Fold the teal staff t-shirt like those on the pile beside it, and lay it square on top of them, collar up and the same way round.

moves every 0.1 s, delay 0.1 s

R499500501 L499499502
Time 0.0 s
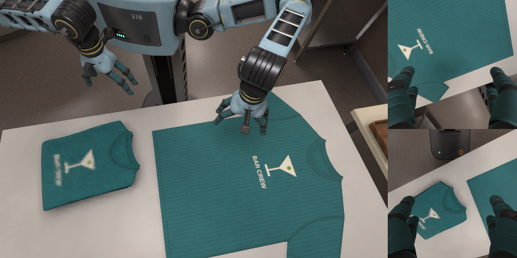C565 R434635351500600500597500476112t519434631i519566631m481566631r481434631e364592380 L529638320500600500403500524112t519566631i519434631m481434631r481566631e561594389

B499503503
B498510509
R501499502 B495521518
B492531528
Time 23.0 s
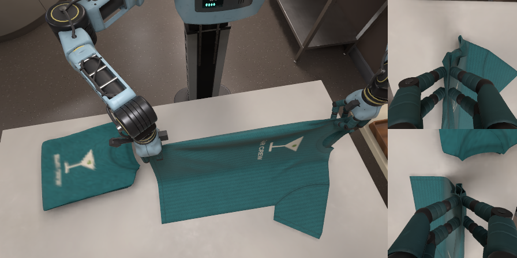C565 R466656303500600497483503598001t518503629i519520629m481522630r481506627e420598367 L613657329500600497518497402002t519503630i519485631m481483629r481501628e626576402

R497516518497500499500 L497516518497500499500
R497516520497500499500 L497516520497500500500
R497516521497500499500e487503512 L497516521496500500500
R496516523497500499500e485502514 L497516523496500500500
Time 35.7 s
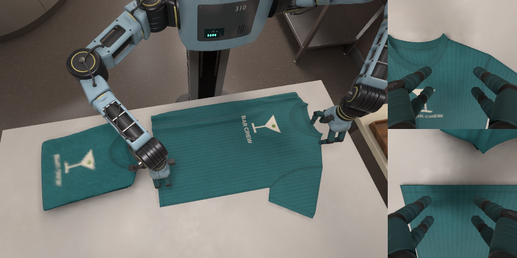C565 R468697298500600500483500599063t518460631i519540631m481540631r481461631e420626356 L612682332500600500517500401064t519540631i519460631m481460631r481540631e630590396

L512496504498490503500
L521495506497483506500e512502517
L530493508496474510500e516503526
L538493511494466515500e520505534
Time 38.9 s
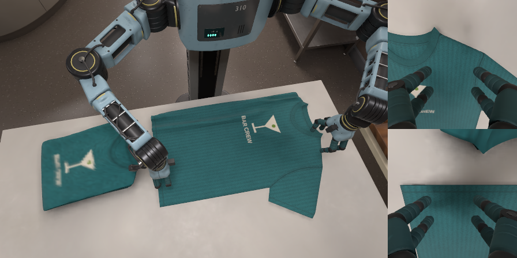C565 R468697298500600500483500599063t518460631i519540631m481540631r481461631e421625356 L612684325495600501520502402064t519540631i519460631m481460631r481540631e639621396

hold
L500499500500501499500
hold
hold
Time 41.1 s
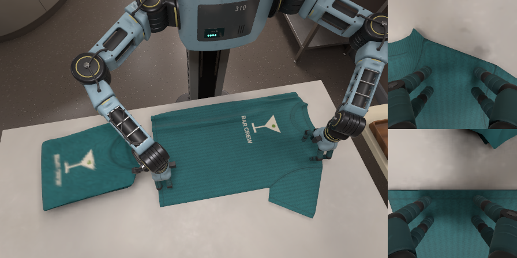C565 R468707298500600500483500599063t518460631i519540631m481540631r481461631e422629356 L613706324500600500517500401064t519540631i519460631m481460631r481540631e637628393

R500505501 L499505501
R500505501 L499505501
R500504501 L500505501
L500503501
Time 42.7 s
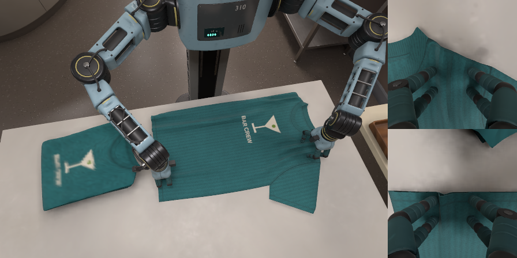C565 R467708300500600500483500599044t518471631i519531631m481531631r481469631e421629356 L612708326500600500517500401044t519529631i519469631m481469631r481531631e637629394

R499503504t500504500m500501500r500505500 L500502504t500495500i500499500m500499500r500496500
R499503504t500504500r500505500 L500502504t500495500r500496500
R499503505t500504500i500502500r500499500 L500503505t500495500r500496500
R499503505t500504500 Lt500495500r500496500
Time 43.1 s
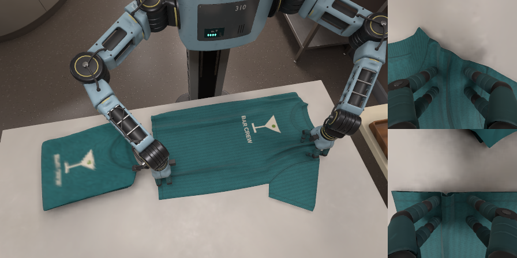C565 R467708300500600500483500599039t518475631i519530631m481530631r481473631e421629357 L612708326500600500517500401038t519524631i519470631m481470631r481527631e637629394

R499503505t500504500 L499502505t500495500r500496500
R499503505t500504500 L499502505t500495500r500496500
R499503505 L499502505t500495500r500501500
R498503505t500504500 L500502505t500495500
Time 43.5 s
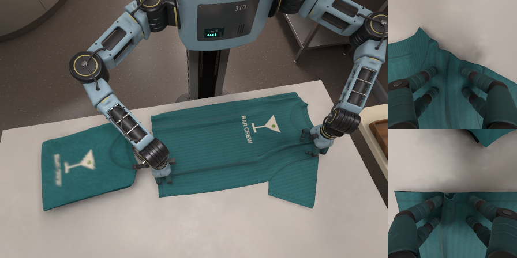C565 R467708301500600499483501599035t518479630i519531631m481530631r481471631e420629357 L612708327500600500517500401033t519519631i519470631m481469631r481523631e638629395

R498503505t500501500 L500502505t500495500
R498503505t500509497i500484497m500484497r500516496 L500502505t500495500
R499503505t500518492i500468489m500468489r500532488 L499503505t500495500
R499503505t500526487i500458480m500458480r500542479 Lt500495500
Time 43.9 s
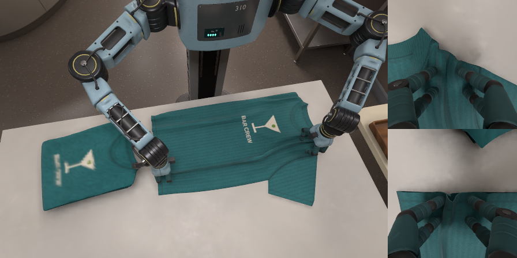C565 R467708303500600500483500599024t518484629i519525630m481525630r481477630e419629358 L612708328500600500517500401028t518514631i519470631m481469631r481524631e638628396

Rt500522489i500466482m500466482r500533482 L500503504t500495500
Ri500474486m500475486r500524486 Lt500495500
Rt500517492 Lt500495500
Rt500518491i500473484r500525485 Lt500495500
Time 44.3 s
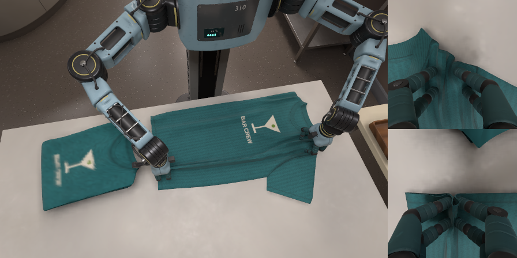C565 R467709303500600500483500599001t518493626i519511626m481509626r481492625e419629358 L612708329500600500517500401023t518508631i519469631m481469631r481524630e639628396

Rt500519490m500474484r500526484 L500503502t500495500
Ri500472483 Lt500495500
Rt500519490 Lt501495500
Rt500520489m500473483r500526483 Lt501491495i500516497m500516497r500486496
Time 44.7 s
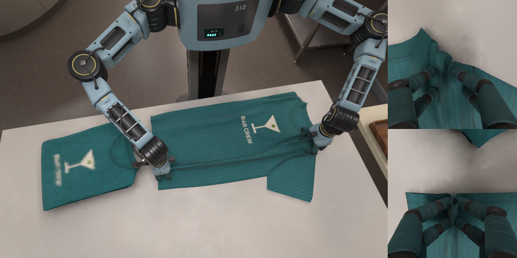C565 R467709303500600500483500599001t518494627i519511627m481510627r481492626e419629358 L612708329500600500517500401018t518503631i519469631m481469631r481524630e639628396

Ri500471482r500527483 Lt501483489i500533489m500532489r500470488
Lt500476482i500543479m500543479r500461478
Rm500472483 Lt500480486i500536481m500534482r500469482
Rr500527482 Lt500479486m500526486r500477486
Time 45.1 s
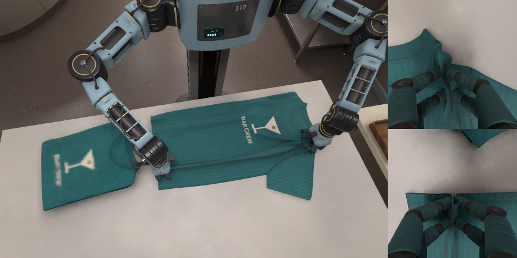C565 R467709303500600500483500599001t518494627i519511627m481510627r481492627e419629358 L612709329500600500517500401000t519496628i519480629m481487627r481506625e639629396

Ri500470481m500472482
Li500536481m500527485r500477485
Lr500476484
Lt500479485i500537480m500528484
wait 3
R500497503 L500497503
R499492505 L500492505
R499487507 L499487507
R498483509t500520488 L499483509
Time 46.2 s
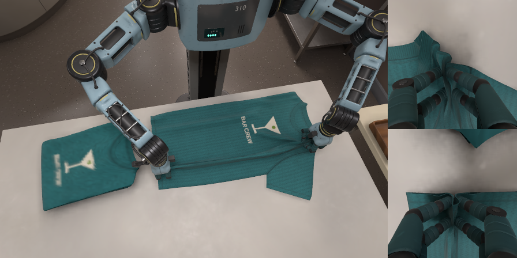C565 R467708304500600500483500599001t518494627i519511628m481510627r481492627e418629359 L612708330500600500517500401000t519496628i519480630m481487627r481506626e639628397

R498481510m500472482 L499482511e505491508
R497481511 L499481511e505489508
R497481512 L498480512e505491509
R497480514501500500500 L498480514e506492511
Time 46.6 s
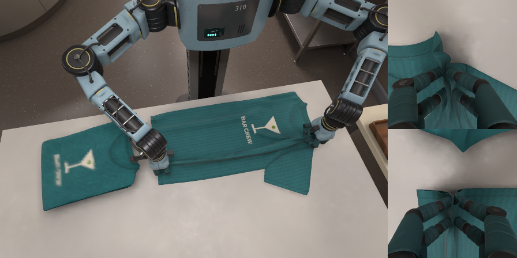C565 R466702307500600500483500599001t518494627i519511628m481510627r481492627e415627361 L611702333500600500517500401000t519496628i519480630m481488627r481506626e641626400

R497479516 L498479516501500501500
R497479518502500500500 L498479518
R496478520 L497478520502499501500
R495477521503500501500e491491510 L497477521503500500500
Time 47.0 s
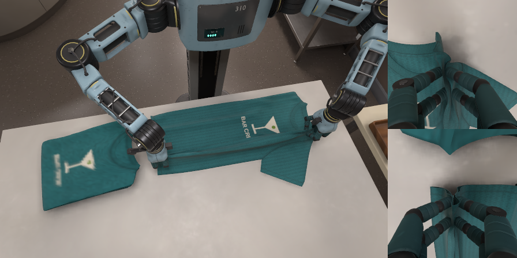C565 R465695312500600501483499599001t518494627i519511628m481510627r481492627e412625364 L610695338500600500517500401000t519496628i519480630m481488628r481506626e643623404

R495477522e491490510 L497477523503500500500
R495477523504499501500 L497477523504500500500
R495477524504500500500 L497477524504500501500
R495476525504500500500 L496477525504500501500
